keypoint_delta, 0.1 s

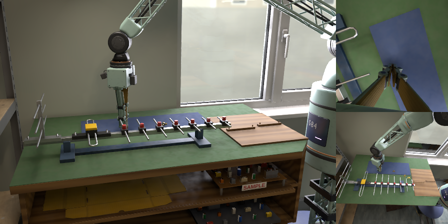R -189 450 1316, 0 100 0, 21 0 98, 3. Base. Camera 1293, 0 29 96, 100 0 0

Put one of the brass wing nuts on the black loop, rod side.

R500493499501501505500501496 B500500500
